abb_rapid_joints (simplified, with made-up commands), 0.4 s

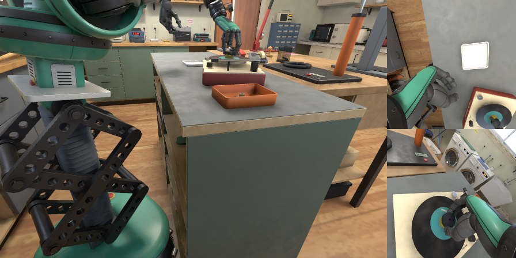R joints 117 16 -114 65 88 -108 136, 597 -180 966, 0 0 -100, -8 -100 0, 32, tips 14 22 124, 24 69 125, 6 68 125, -10 43 56, -22 42 51. L joints 131 37 -120 75 132 -79 119, 586 133 1050, 0 -82 -57, 0 -57 82, 14, tips 15 -32 125, 24 -61 125, 6 -61 125, -10 -40 66, -21 -39 60. Torso joints 213. Base. Camera -158 -677 1057, 65 60 -47, 69 -73 1
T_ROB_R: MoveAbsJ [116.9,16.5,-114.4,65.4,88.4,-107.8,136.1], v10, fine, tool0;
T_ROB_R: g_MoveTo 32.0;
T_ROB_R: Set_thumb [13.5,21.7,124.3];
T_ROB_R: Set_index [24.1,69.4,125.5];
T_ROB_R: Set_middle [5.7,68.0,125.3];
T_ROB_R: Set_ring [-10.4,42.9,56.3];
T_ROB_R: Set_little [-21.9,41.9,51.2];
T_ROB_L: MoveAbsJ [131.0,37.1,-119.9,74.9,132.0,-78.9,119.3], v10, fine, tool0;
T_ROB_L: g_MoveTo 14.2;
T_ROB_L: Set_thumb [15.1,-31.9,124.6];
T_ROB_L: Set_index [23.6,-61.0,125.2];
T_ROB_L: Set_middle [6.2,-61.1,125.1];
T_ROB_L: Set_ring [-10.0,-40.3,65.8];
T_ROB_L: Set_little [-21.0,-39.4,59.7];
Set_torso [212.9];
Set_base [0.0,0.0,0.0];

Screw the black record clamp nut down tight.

T_ROB_R: MoveAbsJ [120.4,23.9,-115.5,80.0,80.9,-97.7,121.6], v150, fine, tool0;
T_ROB_R: g_MoveTo 37.9;
T_ROB_R: Set_thumb [13.3,18.7,123.9];
T_ROB_R: Set_index [24.3,73.2,125.3];
T_ROB_R: Set_middle [5.5,71.9,125.3];
T_ROB_R: Set_ring [-10.8,42.5,55.8];
T_ROB_R: Set_little [-21.2,41.0,51.9];
T_ROB_L: MoveAbsJ [130.8,37.1,-120.0,75.1,131.9,-78.7,119.3], v10, fine, tool0;
T_ROB_L: Set_thumb [14.3,-31.3,124.9];
T_ROB_L: Set_middle [6.2,-60.9,125.1];
T_ROB_L: Set_ring [-10.0,-40.4,64.9];
T_ROB_L: Set_little [-20.7,-39.4,59.8];
Set_torso [214.7];
Set_base [0.0,-0.1,0.0];
